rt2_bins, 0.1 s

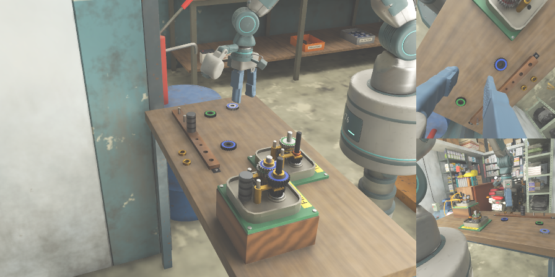R 580 19 946, 7 5 -100, 80 59 9, 53. Base. Camera 846 1301 1567, -11 -85 -51, -99 13 0

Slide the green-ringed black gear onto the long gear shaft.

0 139 108 128 129 126 116 104 128 128 128
